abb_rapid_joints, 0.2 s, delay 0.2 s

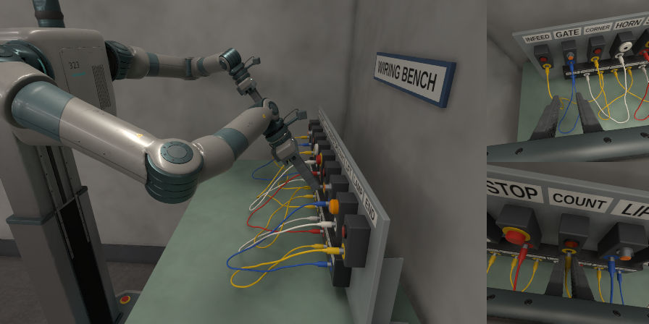R joints 65 12 -72 86 32 -84 66, 764 3 204, 58 1 -82, 2 -100 0, 13. L joints 59 71 -56 125 58 -77 52, 611 405 321, 57 0 -82, 1 -100 0, 34. Torso joints 858. Base. Camera 667 -794 607, -13 91 -38, 99 12 -3
T_ROB_R: MoveAbsJ [64.5,12.4,-72.5,86.3,31.8,-84.3,66.0], vmax, fine, tool0;
T_ROB_R: g_MoveTo 12.5;
T_ROB_L: MoveAbsJ [59.1,71.2,-55.8,124.7,57.5,-76.7,51.9], vmax, fine, tool0;
T_ROB_L: g_MoveTo 34.5;
Set_torso [858.1];
Set_base [0.0,0.0,0.0];

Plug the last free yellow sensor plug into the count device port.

T_ROB_R: MoveAbsJ [65.5,11.2,-72.9,81.1,32.3,-81.0,64.2], vmax, fine, tool0;
T_ROB_R: g_MoveTo 0.0;
T_ROB_L: MoveAbsJ [58.9,70.8,-56.0,123.9,57.3,-76.4,51.5], vmax, fine, tool0;
Set_torso [859.9];
Set_base [-0.3,-0.1,0.0];
